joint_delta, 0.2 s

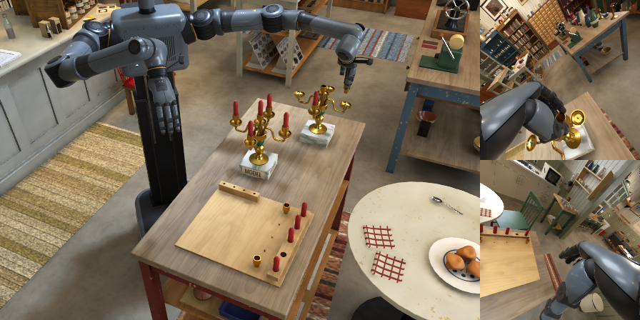R joints 79 45 -47 90 -123 91 -127, 607 -25 423, 0 0 -100, 100 0 0, 96, tips 17 -13 122, 29 106 123, 6 107 125, -18 107 121. L joints 71 86 -77 36 -111 102 -75, 439 728 336, 1 0 -100, 80 -60 1, 18, tips 16 -29 124, 25 -63 125, 6 -64 125, -14 -42 56. Torso joints 796. Base. Camera 1792 -164 1205, -74 23 -63, 30 95 0

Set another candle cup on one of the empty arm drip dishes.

R501500501503500502502500t500500500 L498504500503501499500485t502481494i499510497m500508497r500500500
